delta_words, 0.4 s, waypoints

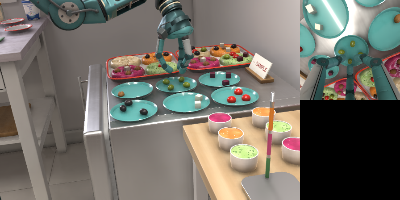R 53 323 947, 0 100 0, -59 0 81, 25, tips 0 -21 153, 18 10 153, -18 10 153. Base. Camera 1235, -3 41 91, 100 8 0

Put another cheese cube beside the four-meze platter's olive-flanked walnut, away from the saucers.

R right 19 near 78 cw 26 open 1t500500500i499500500m499501500 B500500500
